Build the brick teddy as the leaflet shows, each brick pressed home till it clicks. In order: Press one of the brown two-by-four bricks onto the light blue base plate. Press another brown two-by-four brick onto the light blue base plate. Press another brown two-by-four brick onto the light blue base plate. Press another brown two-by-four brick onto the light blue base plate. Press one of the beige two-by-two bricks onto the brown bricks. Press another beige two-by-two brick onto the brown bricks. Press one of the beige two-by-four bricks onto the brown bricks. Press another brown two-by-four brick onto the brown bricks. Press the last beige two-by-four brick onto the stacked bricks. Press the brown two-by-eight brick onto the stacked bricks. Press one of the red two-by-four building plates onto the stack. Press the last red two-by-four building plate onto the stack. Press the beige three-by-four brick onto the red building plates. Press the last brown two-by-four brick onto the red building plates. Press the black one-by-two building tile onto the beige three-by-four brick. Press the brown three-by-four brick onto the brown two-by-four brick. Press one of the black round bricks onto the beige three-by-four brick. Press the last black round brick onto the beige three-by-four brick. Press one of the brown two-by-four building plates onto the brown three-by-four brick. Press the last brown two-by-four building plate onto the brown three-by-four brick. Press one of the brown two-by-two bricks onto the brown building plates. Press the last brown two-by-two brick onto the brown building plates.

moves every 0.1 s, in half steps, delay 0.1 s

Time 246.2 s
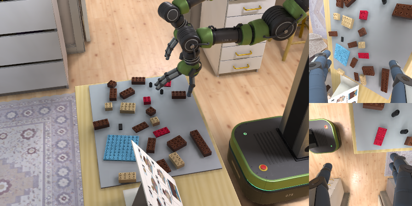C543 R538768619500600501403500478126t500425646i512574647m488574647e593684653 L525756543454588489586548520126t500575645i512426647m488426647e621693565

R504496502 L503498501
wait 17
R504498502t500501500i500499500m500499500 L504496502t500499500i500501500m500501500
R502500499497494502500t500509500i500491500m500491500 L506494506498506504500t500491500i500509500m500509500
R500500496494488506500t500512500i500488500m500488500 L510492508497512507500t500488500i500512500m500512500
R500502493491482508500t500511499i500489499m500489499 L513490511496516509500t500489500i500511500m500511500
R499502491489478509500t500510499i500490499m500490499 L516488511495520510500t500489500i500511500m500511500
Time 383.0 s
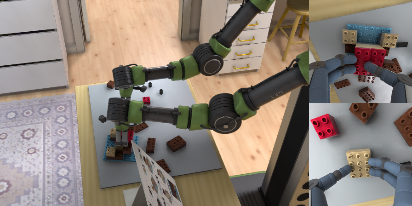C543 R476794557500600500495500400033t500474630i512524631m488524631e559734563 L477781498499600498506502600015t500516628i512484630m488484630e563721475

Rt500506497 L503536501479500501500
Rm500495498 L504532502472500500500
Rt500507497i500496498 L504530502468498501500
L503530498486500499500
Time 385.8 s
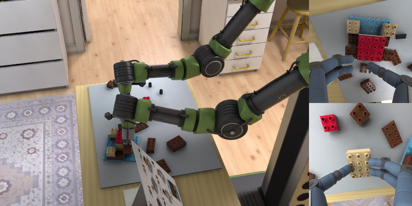C543 R475781547500600500523500403033t500474630i512524630m488524630e560735560 L488774495499600500507500600036t500527630i512474631m488474631e573731472

R491438377501398502500 L626504466499504498500t500508502
R489444373501394502500 L625510467499504498500
R491450372501392502500 L623514468499504498500
R491456372498392501500 L613514471
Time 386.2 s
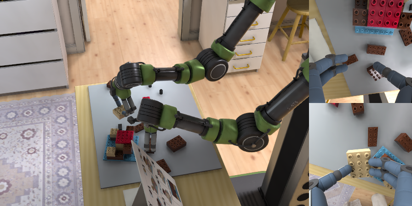C543 R473772526500600501574501433033t500474630i512524630m488524630e562734553 L508776489499600500509500600051t500535632i512466633m488466633e591742470

R491462372498392501500 L599514475
R492478386498404501500 L579510480501502497500
R493504408498422501500 L557508486
R496524439498448501500 L537506492
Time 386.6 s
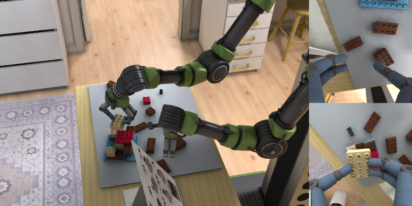C543 R472768506500600501599500483033t500474630i512524630m488524630e561731548 L523777485499600500510500599051t500535632i512466633m488466633e604747469

R499534471 L520504498500502500500
R501530490
hold
R503508501 L503498501
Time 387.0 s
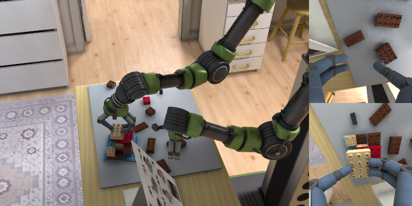C543 R471773502500600500600500495033t500474630i512524630m488524630e562731547 L525778485499600501511500599051t500535632i512466633m488466633e606747469

hold
hold
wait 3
L502500503
hold
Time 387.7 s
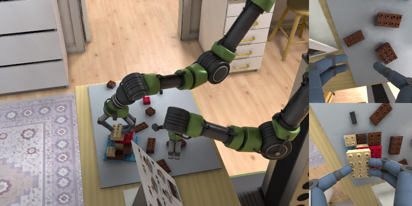C543 R471773502500600500600500494033t500474630i512524630m488524630e562732547 L525778485499600501511500599051t500535632i512466633m488466633e606747469

hold
hold
R504500502500498500500
R504504502499498498500
R504506502
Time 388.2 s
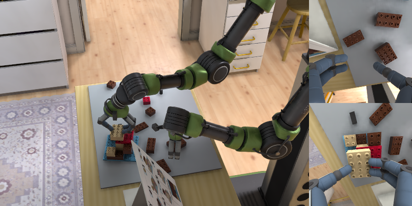C543 R472773502500600500600500495033t500474630i512524630m488524630e562732548 L525778485500600501511500599051t500535632i512466633m488466633e606747469

R502508503
R501508502
R501508502
R503510501
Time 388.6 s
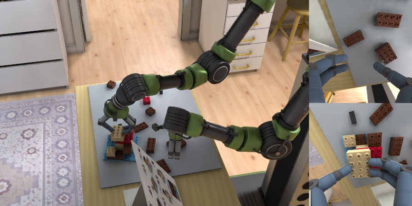C543 R472775502500600499600500495033t500474630i512524630m488524630e562732548 L525778485500600501511500599051t500535632i512466633m488466633e606747469

R503514501
R504520502500500504500
R504526502501500506500
R504532502501500509500
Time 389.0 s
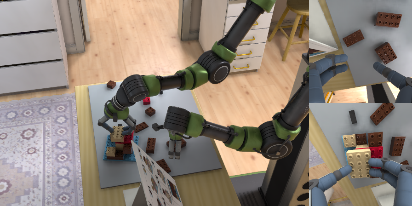C543 R472776502498600499600502495033t500474630i512523629m488523629e563732548 L525778485499600500511500599051t500535632i512466633m488466633e606747469

R504536502
R501534502501500495500i500491498m500491499
R501532502500500484500m500490498
R501530502500500488500
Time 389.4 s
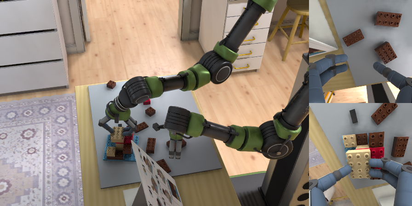C543 R472777502498600499600502495033t500474629i512524629m488524629e562732548 L526778485499600500511500599051t500535632i512466633m488466633e606747469

R504530502501500502500
R505530501502500515500
R507528503502500520500
R505520501502500511500
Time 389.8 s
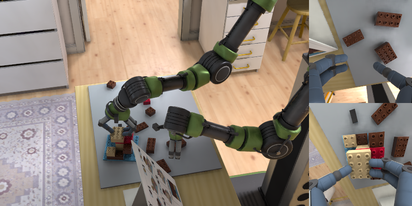C543 R472777502493600499600507495033t500473629i512524627m488523627e564734549 L525778485499600500511500599051t500535632i512466633m488466633e606747469

R503512501502500499500
R499504503502500487500
R499500503500500484500
R501500502499500487500
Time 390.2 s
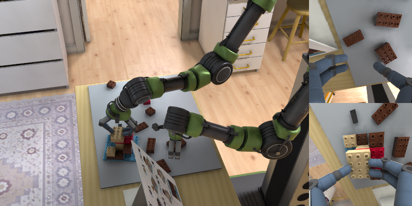C543 R472777502497600500600503495033t500474629i512524629m488524629e563733548 L525778485500600500511500599051t500535632i512466633m488466633e606747469

hold
Ri500489496m500489496
hold
hold
R503502501
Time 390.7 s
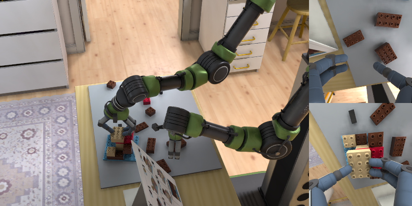C543 R472776502500600499600500495033t500474629i512524630m488524630e562732548 L525778485499600501511500599051t500535632i512466633m488466633e606747469

Rt500507497i500494498m500494498
R503500501t500501500i500499500m500499500
Rt500498500i500502500m500501500
R503498501t500497500i500503500m500503500
R502488503
R503468505
R508460528500506500500 L495500508
R517466567500518500500i500501500m500501500 L483500518
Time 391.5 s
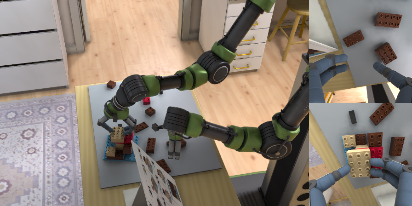C543 R472774503500600500600500495038t500471629i512527630m488527630e562732548 L525778485500600501511500599051t500535632i512466633m488466633e606747469

R526484606502530499500t500508500i500496501m500496501 L462502534
R532502630500538500500t500510500 L440504555
R534516638500540500500t500505500i500495500m500495500 L425508569
R536526640502540499500t500504500i500495500m500495500 L413512576
